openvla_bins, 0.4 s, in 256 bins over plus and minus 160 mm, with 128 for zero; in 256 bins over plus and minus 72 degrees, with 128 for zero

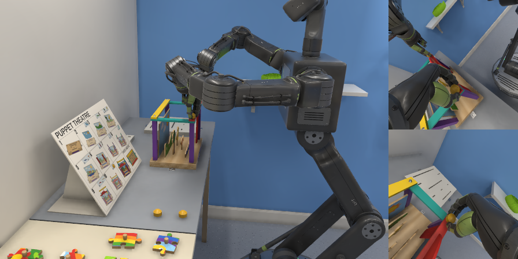R 23 -145 1615, -3 95 32, -11 -33 94, 19, tips 14 30 124, 23 64 125, 6 63 125, -10 43 56, -22 41 51. L -6 -58 1361, -2 95 32, -42 28 -86, 18, tips 15 -30 124, 23 -62 125, 7 -64 125, -10 -43 56, -22 -41 51. Base. Camera 1413, 2 -95 -32

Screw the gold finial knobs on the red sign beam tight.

128 128 129 127 176 145 10 128 128 128 128 128 128 128 128 128 128 128 128 128 128 128 128 128 128 127 176 144 8 128 125 127 128 129 128 128 129 127 128 128 128 128 128 128 128 128 128
